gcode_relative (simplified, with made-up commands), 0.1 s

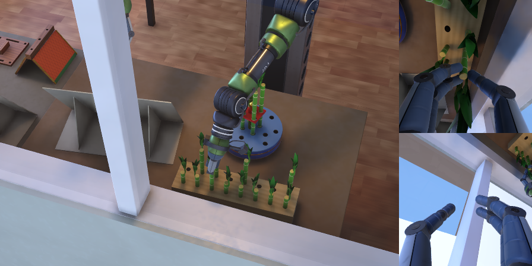R 694 -250 549, 64 11 -76, -53 79 -32, 34, tips 0 -26 146, 12 25 147, -12 25 147. L 708 49 183, 3 -17 -98, 99 16 0, 6, tips 0 11 145, 12 -13 146, -12 -10 147. Base. Camera 1700 464 1602, -59 -27 -76, -39 92 -2

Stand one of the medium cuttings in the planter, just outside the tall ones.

T1 G91 G1 X0.0 Y0.0 Z0.0 A0.0 B0.0 C0.0 S34.1
T2 G91 G1 X0.2 Y0.0 Z1.3 A0.0 B0.0 C0.0 S3.2
